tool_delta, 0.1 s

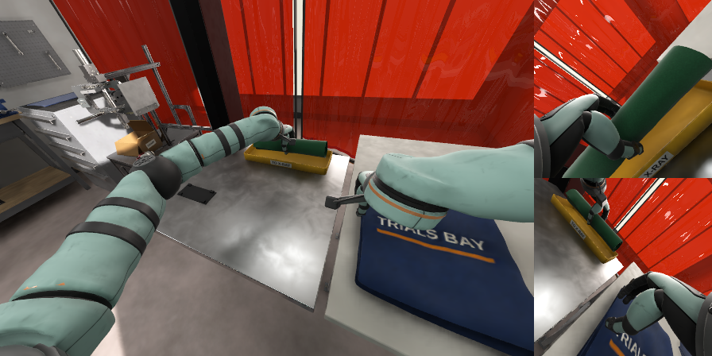R 172 319 264, 4 99 13, 33 -13 94, 35, tips 13 16 104, 18 63 105, 3 63 105. L 42 347 580, 11 97 23, -43 26 -87, 47, tips 14 -10 104, 17 -70 105, 3 -70 106. Base. Camera 438, -7 65 76, 99 11 0

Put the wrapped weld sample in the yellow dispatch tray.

R500500500500500500499t500500500i500501500m500501500 L486469518509500500485t502465490i500524495m501515496 B500500500
